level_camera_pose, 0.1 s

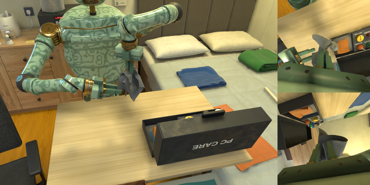R -91 565 788, 96 24 15, -16 1 99, 23. L -39 490 821, 0 100 -1, 94 -1 -33, 4. Base. Camera 811, 0 59 81, 100 0 0
R477641447596524515484501599023 L490622455500600499594499467004 B500500500

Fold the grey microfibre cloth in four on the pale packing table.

R477641447596524515484501599000 L490622455500600499594499467000
